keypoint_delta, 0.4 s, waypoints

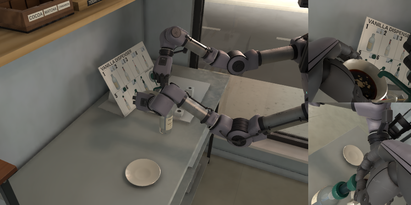R 52 647 1069, -1 100 0, -25 0 -97, 0, tips 15 40 106, 21 48 107, 5 44 64, -12 42 57, -28 40 52. L -23 698 1054, 23 54 81, 96 1 -29, 84, tips 15 3 125, 25 -98 126, 5 -93 126, -15 -91 121, -37 -90 109. Base. Camera 1694, 0 57 82, 100 0 0

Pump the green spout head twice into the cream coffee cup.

R502488500503500505500500496t503511496i499490495m500501500r500500500l500500499 L501500499486499505515500496t501485502i500508502m499512499r500500500l500500500 B500500500
